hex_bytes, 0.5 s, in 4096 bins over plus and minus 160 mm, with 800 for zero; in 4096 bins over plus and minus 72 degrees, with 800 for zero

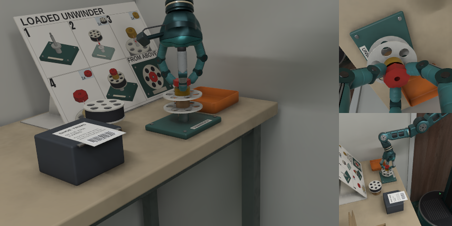R 16 236 979, 0 98 22, 0 -22 98, 32, tips 0 -24 151, 22 13 152, -21 12 151. Base. Camera 346, -2 30 95, 100 5 0

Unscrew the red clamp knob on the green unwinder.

7F78067F680394F21EE25800800800800800800800800800800800800
